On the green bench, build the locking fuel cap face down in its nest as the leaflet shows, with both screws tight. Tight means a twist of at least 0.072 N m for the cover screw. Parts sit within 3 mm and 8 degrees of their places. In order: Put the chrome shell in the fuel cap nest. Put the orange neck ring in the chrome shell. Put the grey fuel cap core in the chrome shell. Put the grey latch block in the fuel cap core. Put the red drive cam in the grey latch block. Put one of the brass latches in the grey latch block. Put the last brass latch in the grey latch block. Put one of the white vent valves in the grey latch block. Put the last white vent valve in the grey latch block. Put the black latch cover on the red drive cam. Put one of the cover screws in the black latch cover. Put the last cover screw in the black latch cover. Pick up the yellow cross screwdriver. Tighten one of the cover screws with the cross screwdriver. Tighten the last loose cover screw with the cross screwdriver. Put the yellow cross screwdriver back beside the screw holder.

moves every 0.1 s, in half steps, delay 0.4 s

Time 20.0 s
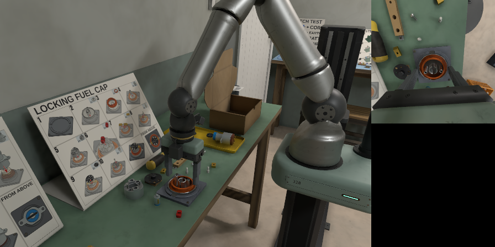C524 R498622425500600500587500451078e547495455

R459510461500440500460
R459512461500440500460
R464510463500444500460
R469508470500454500483
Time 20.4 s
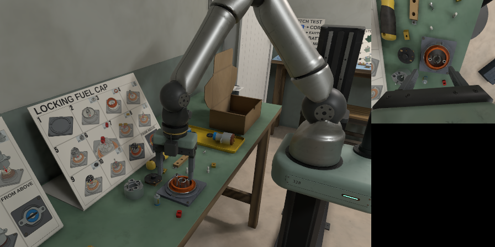C524 R493618420500600500598500478078e546496457

R477506477498468502500
R486504486498480502500
R493502495500488500500
hold
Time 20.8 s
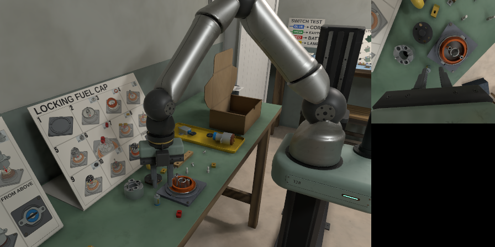C524 R484621412500600501598499522022e536503458

hold
hold
hold
hold
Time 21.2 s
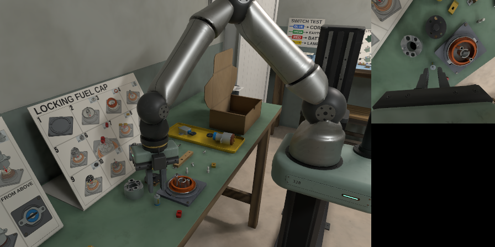C524 R481622409500600500594500535022e533507458

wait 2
R500512500500494500500e491510507
R500524500500488500500
R500524500500490500500
R500518500
R500510500
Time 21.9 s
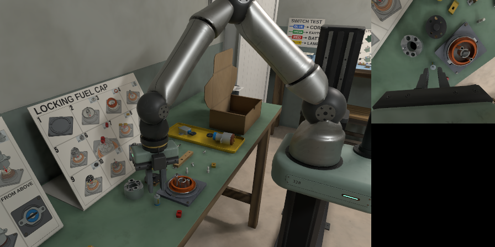C524 R481622409500600500593500536022e533507458

hold
hold
R500500500500500500478
hold
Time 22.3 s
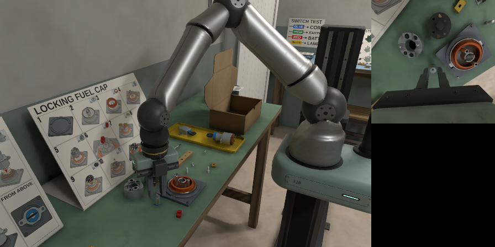C524 R481626409500600500591500541022e530510459

hold
hold
hold
hold
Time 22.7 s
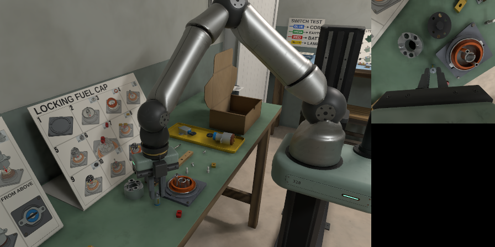C524 R481627409500600500591500541017e530510459

R500486502
R500472502500502500500
R505462507500510500500
R513460512500520500500
R524468521500538500500
R533478530500552500500
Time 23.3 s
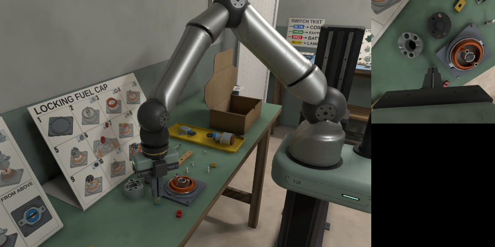C524 R481626409500600500591500541003e530509459

R538482535500558498500
R538484535500560498500
R536484537500558500500e544470499
R534486532500556500500
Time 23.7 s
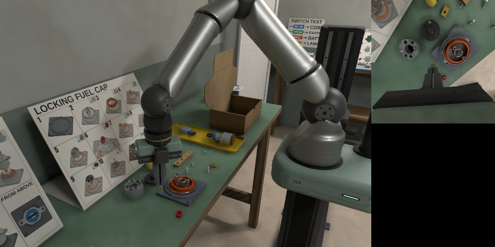C524 R483618411500600500595500530003e537503459

R531492528500548498500
R524500521500536498500
R516504516500524500500
R509504509500516500500
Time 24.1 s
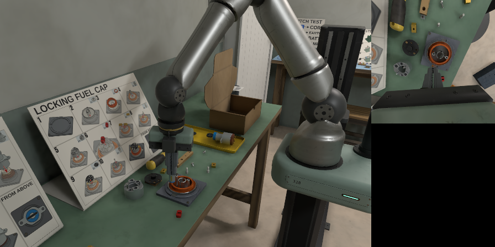C524 R492614419500600500598500480003e548495458

hold
R500500500
hold
hold
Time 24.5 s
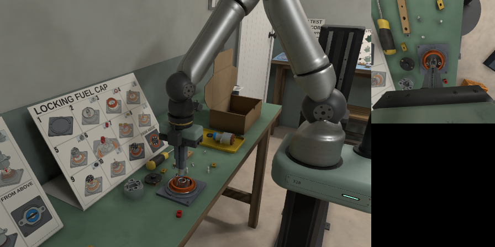C524 R497613424500600500589499455003e553491457

hold
R500500500
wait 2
R500508500
R500514500
R500518500
R500520500
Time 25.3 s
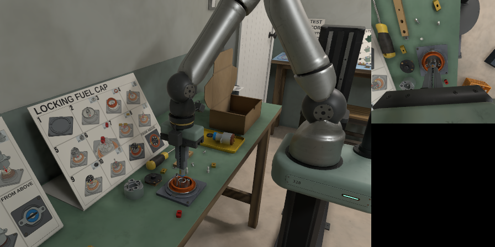C524 R498614425500600500587499450003e554491457

R500518500
R500514500
R500508500
hold
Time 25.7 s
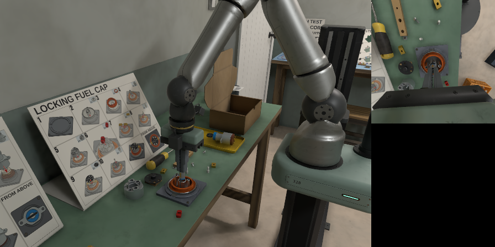C524 R498617425501600500587499450003e552492457

hold
R500506500
R500512500
R500516500
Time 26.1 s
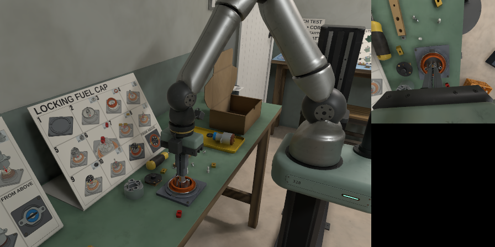C524 R498620425500600500587499450003e549493457

R502516500
R500514500
R500508500
R500504500
hold
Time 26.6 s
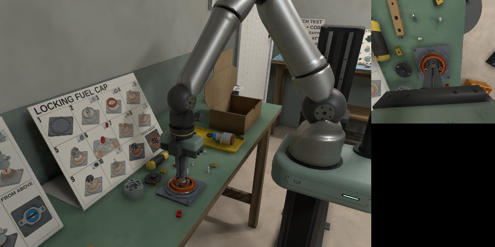C524 R498621425500600500587499450003e548494456

hold
R500502500500500500510
R500502500500500500506
hold
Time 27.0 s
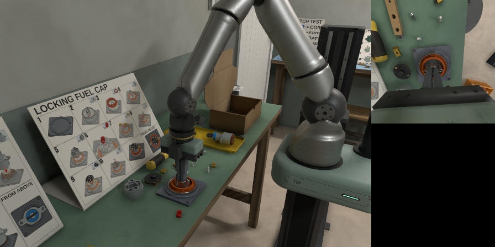C524 R498624425500600500587500450003e546495456

hold
hold
hold
R500492500
